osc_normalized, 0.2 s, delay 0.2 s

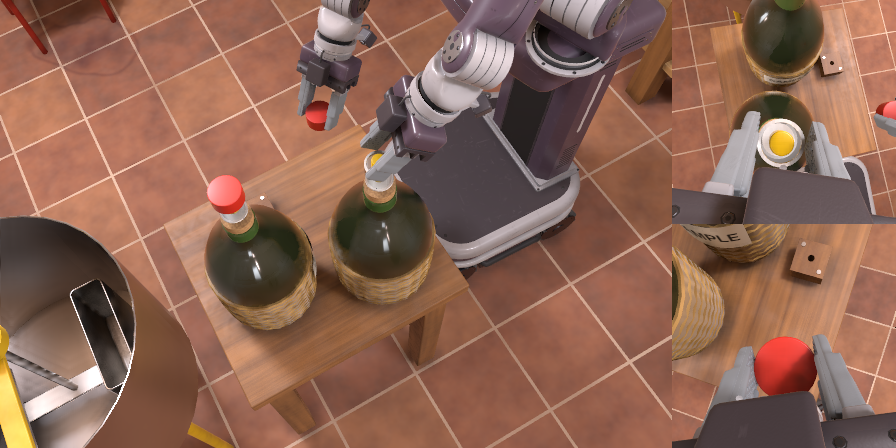R 417 14 214, 43 24 -87, 49 -87 0, 48. L 418 242 406, 51 -17 -84, -32 -95 -1, 41. Base. Camera 624 669 1219, -13 -40 -91, -89 44 -7

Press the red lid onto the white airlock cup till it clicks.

[0.002, 0.026, 0.059, -0.001, 0.002, 0.014, 0.11, -0.020, 0.021, 0.064, 0.000, 0.000, 0.000, 0.13, 0.000, 0.000, 0.000]
